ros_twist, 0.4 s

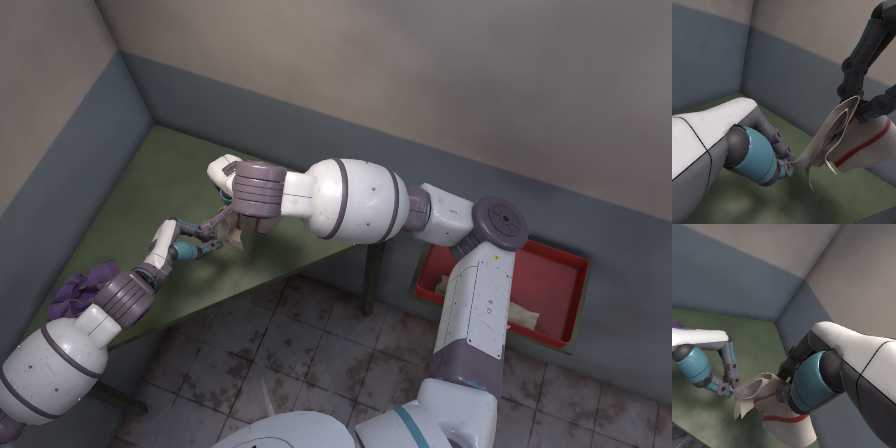R 681 -103 263, 1 0 -100, 99 14 1, 0, tips 22 50 152, 30 71 154, 6 70 154. L 679 -30 144, 0 -77 -64, -100 -1 1, 0, tips 21 -49 154, 31 -62 155, 6 -58 153. Base. Camera 111 -87 1286, 40 -16 -90, -38 -92 0

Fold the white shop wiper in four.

right_twist: {linear: {x: 0.001, y: -0.014, z: 0.008}, angular: {x: 0.00, y: 0.00, z: 0.00}}
right_gripper: {position: 0.035}
right_thumb: {thumb_x: -0.007, thumb_y: -0.110, thumb_z: 0.026}
right_index: {index_x: 0.001, index_y: 0.083, index_z: 0.017}
right_middle: {middle_x: -0.002, middle_y: 0.057, middle_z: 0.010}
left_twist: {linear: {x: 0.000, y: 0.000, z: 0.000}, angular: {x: 0.00, y: 0.00, z: 0.00}}
left_gripper: {position: 0.000}
left_thumb: {thumb_x: 0.000, thumb_y: 0.000, thumb_z: 0.000}
left_index: {index_x: 0.000, index_y: 0.000, index_z: 0.000}
left_middle: {middle_x: 0.000, middle_y: 0.000, middle_z: 0.000}
cmd_vel: {linear: {x: 0.000, y: 0.000}, angular: {z: 0.000}}
